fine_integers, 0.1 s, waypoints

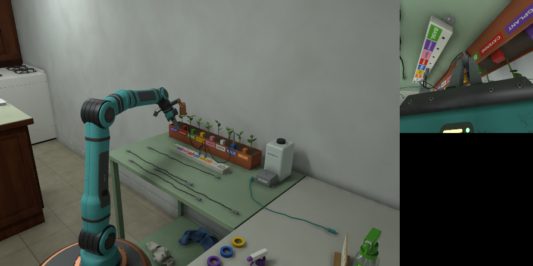R 704 272 130, 38 -26 -89, 57 82 0, 12. Base. Camera -296 -1232 816, 57 73 -37, 79 -61 1
70410,27184,12962,7965,25596,-1942,1198,0,0,0

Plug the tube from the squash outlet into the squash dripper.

72452,21406,14834,3890,23213,-1604,0,66,-31,0
